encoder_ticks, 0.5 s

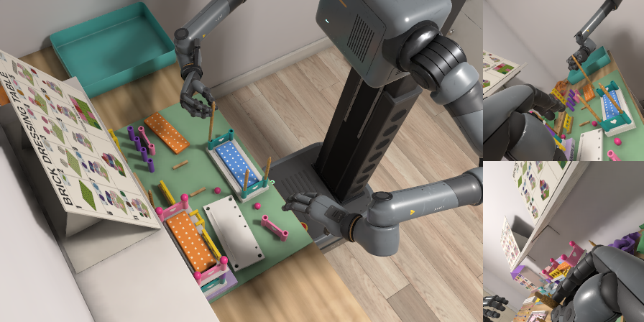R joints 3 46 -22 96 141 -51 -12, 460 -106 235, -31 95 -1, 95 31 1, 4, tips 16 35 124, 24 54 125, 6 56 124, -14 43 56. L joints -27 58 18 123 111 -66 -65, 392 309 256, 14 -31 -94, -37 87 -34, 96, tips 17 13 122, 29 -106 123, 6 -107 125, -18 -107 121. Torso joints 779. Base. Camera 860 647 1415, -29 -41 -86, -87 49 6
2080,2572,1798,3139,3649,1470,1914,4,16,35,124,24,54,125,6,56,124,-14,43,56,1745,2706,2253,3444,3311,1303,1313,96,17,13,122,29,-106,123,6,-107,125,-18,-107,121,779,0,0,2048

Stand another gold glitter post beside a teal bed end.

2093,2586,1776,3132,3635,1486,1957,0,18,54,117,23,41,120,6,48,121,-13,43,57,1744,2706,2254,3444,3311,1303,1313,96,17,13,122,29,-106,123,6,-107,125,-18,-107,121,779,0,0,2048
